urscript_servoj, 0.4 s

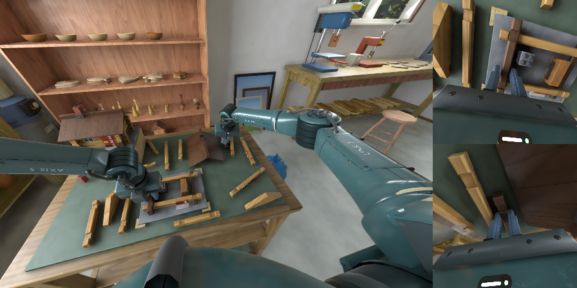R joints 82 24 -98 55 -105 62 -131, 667 -213 29, 34 -7 -94, 21 98 1, 14. L joints 108 32 -127 117 -100 58 85, 417 129 49, 18 0 -98, -1 -100 0, 23. Torso joints 362. Base. Camera 112 -21 499, 74 -19 -64, -25 -97 0
servoj([1.4337, 0.4165, -1.7150, 0.9664, -1.8291, 1.0889, -2.2796]) # right
rq_move(222) # right
servoj([1.8768, 0.5546, -2.2178, 2.0346, -1.7427, 1.0063, 1.4788]) # left
rq_move(201) # left
set_torso([0.362])
set_base([0.000, 0.000, 0.0000])

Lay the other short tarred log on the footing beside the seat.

servoj([1.4579, 0.4341, -1.7141, 1.0175, -1.8313, 1.1156, -2.2522]) # right
rq_move(233) # right
servoj([1.8951, 0.5595, -2.2020, 2.0348, -1.7139, 1.0245, 1.4691]) # left
set_base([0.000, 0.000, -0.0004])
